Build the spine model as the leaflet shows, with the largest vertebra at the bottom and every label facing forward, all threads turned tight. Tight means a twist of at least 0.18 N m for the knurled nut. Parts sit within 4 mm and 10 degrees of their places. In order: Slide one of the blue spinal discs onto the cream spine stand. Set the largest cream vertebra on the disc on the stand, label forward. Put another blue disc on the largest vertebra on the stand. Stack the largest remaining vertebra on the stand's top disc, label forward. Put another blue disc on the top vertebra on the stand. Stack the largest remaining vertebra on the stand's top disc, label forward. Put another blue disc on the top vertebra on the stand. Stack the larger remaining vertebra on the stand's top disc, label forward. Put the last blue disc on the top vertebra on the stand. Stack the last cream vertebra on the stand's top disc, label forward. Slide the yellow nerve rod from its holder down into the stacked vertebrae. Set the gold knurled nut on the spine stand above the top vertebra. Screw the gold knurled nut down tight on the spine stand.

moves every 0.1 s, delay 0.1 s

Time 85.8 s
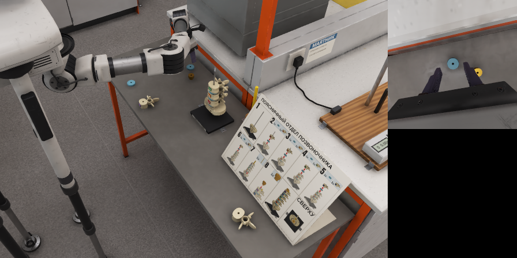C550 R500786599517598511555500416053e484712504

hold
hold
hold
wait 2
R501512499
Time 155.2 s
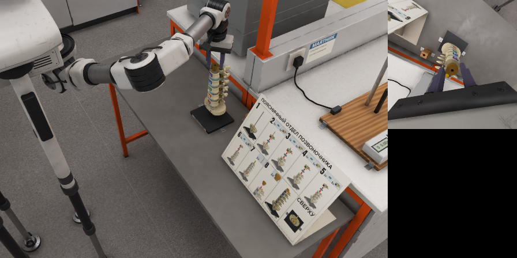C550 R523732518500600500403500525036e471676445

R500501500
R500502500
R500502500500488500500
R500501500500467500500
R500501500500452500500
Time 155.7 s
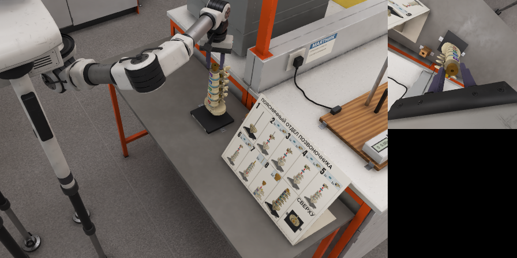C550 R523732518500600500401500512036e471677445

R501501500500447500500
R500500501500446500500e505516498
R500500500500446500500
R500500500500445500500
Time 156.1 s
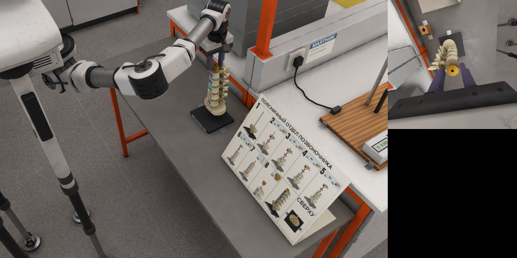C550 R523732518500600500420500440036e472682444

R500500500500445500500
R500500500500446500500
R500500500500446499500
R500500500500446499500
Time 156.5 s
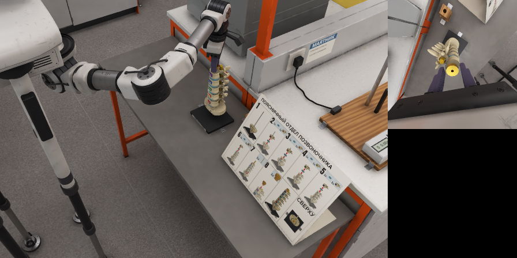C550 R523732518499600500486500401036e474687444

R500500500499446500500
R500500500499446500500
R500500501500446500500
R500500500500446500500e499498499
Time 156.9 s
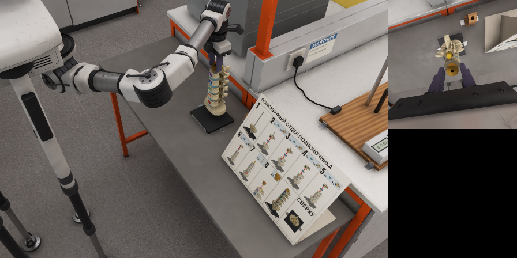C550 R523732518500600500560500420036e475690444

R500500500500445500500
R500500500500445500500
R500500500500446500500
R500501500500446500500e498492500
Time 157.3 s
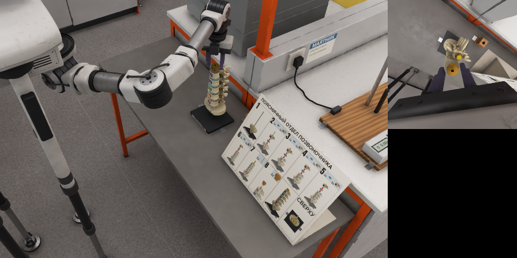C550 R523732518500600500599500486036e475691444

R500500500500446500500
R500499500500446500500
R500500500500446500500
R500501500500446500500e500500500
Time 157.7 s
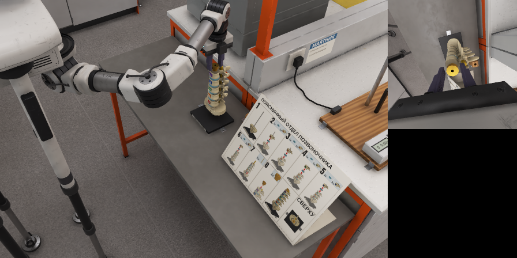C550 R523732518500600500580500560036e475690444

R500500500500445500500e498494499
R500499500500445500500
R500500500500446500500
R500501500500446500500
